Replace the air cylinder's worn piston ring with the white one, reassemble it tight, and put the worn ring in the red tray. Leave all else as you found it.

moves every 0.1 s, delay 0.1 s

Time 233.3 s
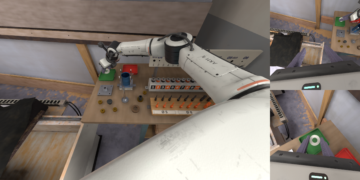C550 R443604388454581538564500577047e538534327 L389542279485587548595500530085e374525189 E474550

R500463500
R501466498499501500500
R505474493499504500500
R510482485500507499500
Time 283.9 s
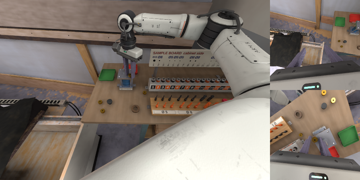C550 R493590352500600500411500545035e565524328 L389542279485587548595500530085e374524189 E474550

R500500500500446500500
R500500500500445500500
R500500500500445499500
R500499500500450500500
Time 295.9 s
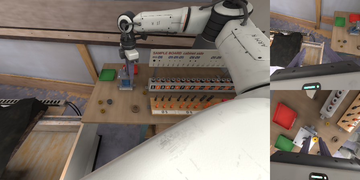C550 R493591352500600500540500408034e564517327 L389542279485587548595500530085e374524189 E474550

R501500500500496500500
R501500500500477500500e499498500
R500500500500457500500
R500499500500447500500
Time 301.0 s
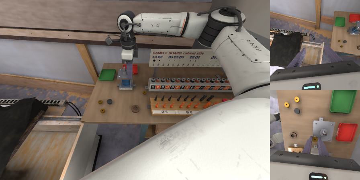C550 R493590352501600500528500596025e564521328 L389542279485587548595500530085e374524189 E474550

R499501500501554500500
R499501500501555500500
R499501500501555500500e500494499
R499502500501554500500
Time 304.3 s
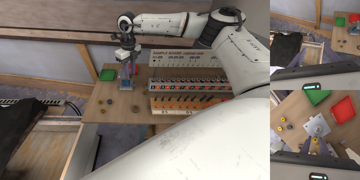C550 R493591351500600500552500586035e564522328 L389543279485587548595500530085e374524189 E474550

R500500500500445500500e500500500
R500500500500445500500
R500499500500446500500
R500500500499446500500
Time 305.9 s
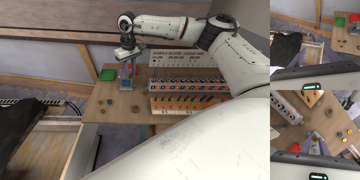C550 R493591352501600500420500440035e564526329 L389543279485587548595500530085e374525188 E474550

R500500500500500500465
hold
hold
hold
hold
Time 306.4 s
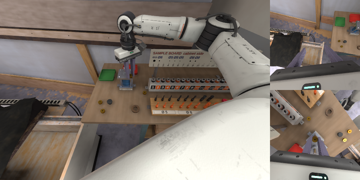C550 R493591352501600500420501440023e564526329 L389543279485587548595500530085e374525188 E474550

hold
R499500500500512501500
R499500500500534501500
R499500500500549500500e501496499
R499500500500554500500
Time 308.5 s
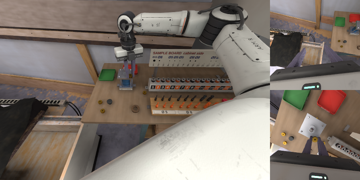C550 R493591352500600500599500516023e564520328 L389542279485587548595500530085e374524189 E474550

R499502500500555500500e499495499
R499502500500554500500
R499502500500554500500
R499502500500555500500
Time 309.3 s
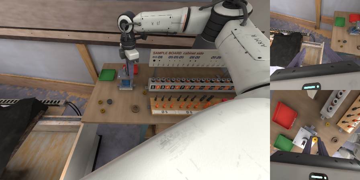C550 R493591352500600500540500408023e564517328 L389542279485587548595500530085e374524189 E474550

R499502500500500500513
hold
hold
hold
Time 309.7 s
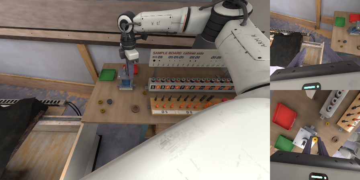C550 R493591352500600500539500408031e564518328 L389542279485587548595500530085e374524189 E474550

hold
hold
hold
hold
R501494500
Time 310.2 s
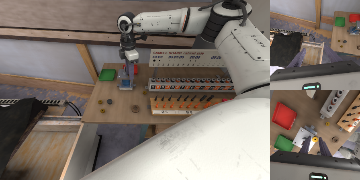C550 R493591352500600500540499408036e564518327 L389542279485587548595500530085e374524189 E474550

R501487500
R500477500
R499469500
R499465500
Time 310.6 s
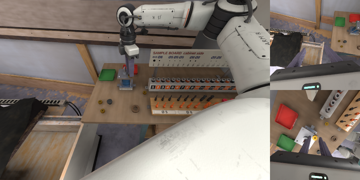C550 R493582352500600500540500408036e564514327 L389542279485587548595500530085e374524189 E474550

R499467499500498500510
R496479497500493500500e495488497
R491493494500485499500
R483507490500472500500
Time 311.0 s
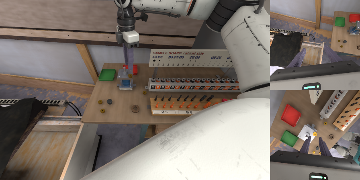C550 R491572350500600500550500414046e561509325 L389542279485587548595500530085e374524189 E474550

R476518486500460500500
R473523484500455500500
R472523483500453500500
R472523483500452500500
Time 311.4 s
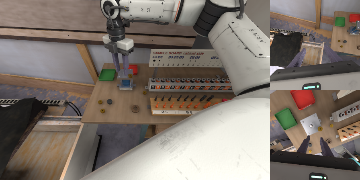C550 R480581343501600500592499462046e553514327 L389543279485587548595500530085e374524189 E474550

R472523483500453501500
R472523483500453501500
R471523483500452500500
R471523483500452500500
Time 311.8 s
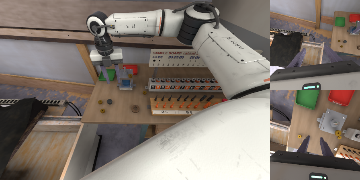C550 R467591336501600500594499533046e541521327 L389542279485587548595500530085e374524189 E474550

R472523482500453501500
R472523483500453501500
R472523484500453500500
R473523484500454500500
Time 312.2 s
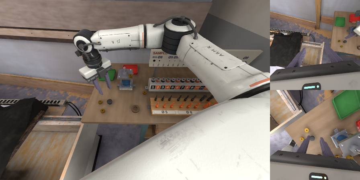C550 R455602328501600500550500587046e529528324 L389542279485587548595500530085e374524189 E474550

R475521485500458501500
R481518489500468501500
R489515493500480500500
R495511497500491500500
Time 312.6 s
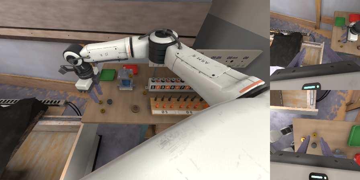C550 R447610323501600500503500600046e521533320 L389542279485587548595500530085e374524189 E474550

R498507499
R500504500
hold
hold
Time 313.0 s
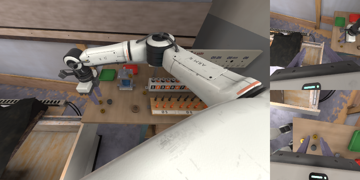C550 R446612323500600500501500600046e521534320 L389542279485587548595500530085e374524189 E474550

hold
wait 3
R500506500500499500500
R500513500
R500516500
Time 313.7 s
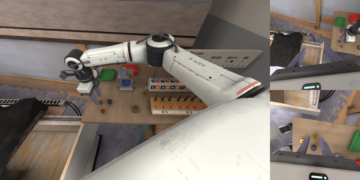C550 R447615322501600500500500600046e520536320 L389542279485587548595500530085e374524189 E474550

R500515500
R500512500
R500508500
hold
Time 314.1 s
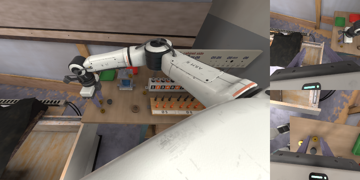C550 R447620323501600500500500600046e520538319 L389542279485587548595500530085e374524189 E474550

hold
R500500500500500500460
R500500500500500500460
R500500500500500500460
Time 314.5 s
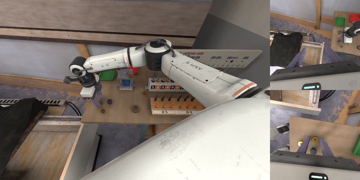C550 R447620323500600500500500600036e520539319 L389542279485587548595500530085e374524189 E474550

R500500500500500500464
hold
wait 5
R500493500e502494501
R500485500e501488501 Le500500500
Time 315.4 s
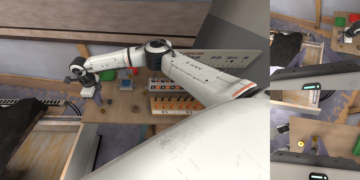C550 R447620322500600500500500600023e520537320 L389542279485587548595500530085e374525189 E474550

R500473500
R499464500
R500461500
R501461501500499500500
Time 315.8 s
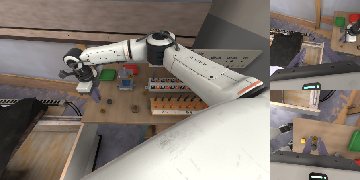C550 R446607323500600500500500600023e521530320 L389543279485587548595500530085e374524189 E474550

R504469506500493500500
R508477512500483500500
R515483522500469500500
R520484532500457500500
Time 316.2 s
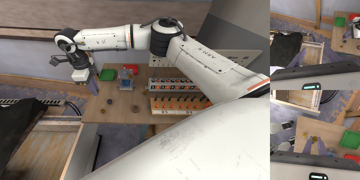C550 R449594326500600500481500598023e525525322 L389543279485587548595499530085e374524189 E474550

R524485537500451499500
R525485538500449499500
R525484537500448500500
R525484537500447500500
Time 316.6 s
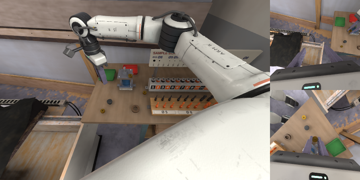C550 R459588342500600500420500560023e533523325 L389542279485587548595499530085e374524189 E474550

R524484538500447499500
R524484538500448499500
R523485536501450500500
R522488533501453500500
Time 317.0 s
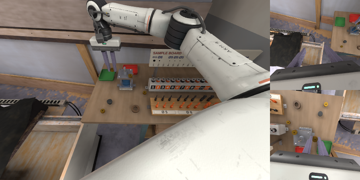C550 R470581359500600499401500486023e537522325 L389543279485587548595499530085e374524189 E474550

R517499525501464500500
R510510516500477499500
R504518508500489499500
R501518502
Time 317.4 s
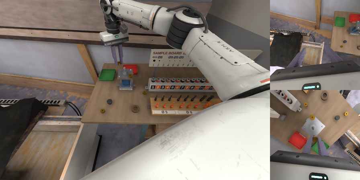C550 R476582369500600499418500443023e536524326 L389542279485587548595500530085e374524189 E474550

R500511500
hold
hold
hold
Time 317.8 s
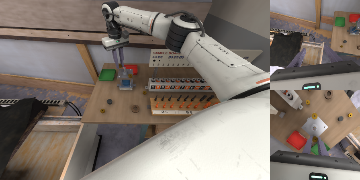C550 R476586369500600500418500442023e537525326 L389542279485587548595500530085e374524189 E474550

R500504499
R500508499
R500508500
R500506500
R500506500
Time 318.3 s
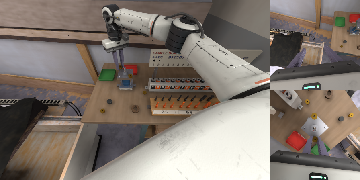C550 R476588369500600500418500443023e538526326 L389542279485587548595500530085e374524189 E474550

R500505500
R500503500500500501500
hold
hold
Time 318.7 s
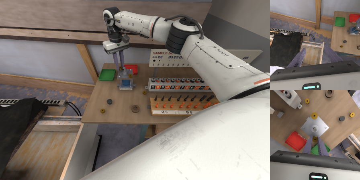C550 R476590369500600500418500442023e538527327 L389542279485587548595500530085e374524189 E474550

R500501500500523500500
R500501500500546500500
R500501500500555500500
R500501500500555500500
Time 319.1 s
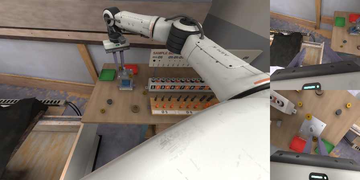C550 R476590369500600500401500483023e538527327 L389542279485587548595500530085e374524189 E474550

R499501500500555500500
R499502500500555500500
R499502500500555500500
R499502500500556500500
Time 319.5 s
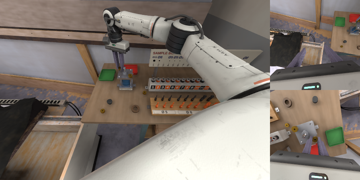C550 R476590369500600500421500562023e538527327 L389542279485587548595500530085e374524189 E474550

R499502500500556500500e501496499
R499502500500555500500
R499502500500555500500
R499502500500555500500
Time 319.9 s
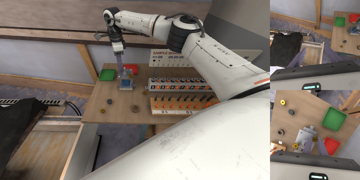C550 R476590369500600500493500600023e538525327 L389542279485587548595500530085e374524189 E474550

R499502500500555500500
R499502500500555500500
R499502500500555500500
R499502501500555500500
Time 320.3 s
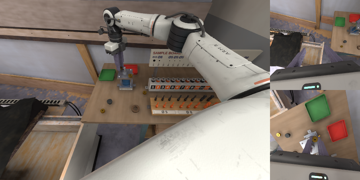C550 R476590369500600500569500572023e538525327 L389542279485587548595500530085e374524189 E474550

R499502501500555500500
R499502501500556500500
R499502501500556500500
R499502501500555500500
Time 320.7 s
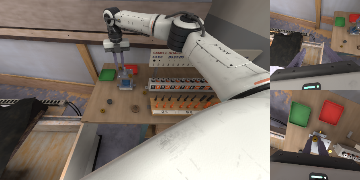C550 R476590369500600500600500497023e538525327 L389542279485587548595500530085e374524189 E474550

R499502501500555500500
R500502501500555500500
R500502501500555500500
R500502501500555500500
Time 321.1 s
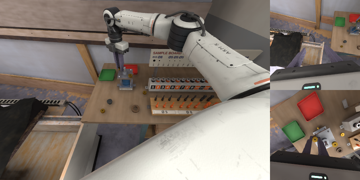C550 R476590369500600500565500424023e538524326 L389542279485587548595500530085e374524189 E474550

R500502500500555500500
R500502500500552500500
R500502500500533500500
hold
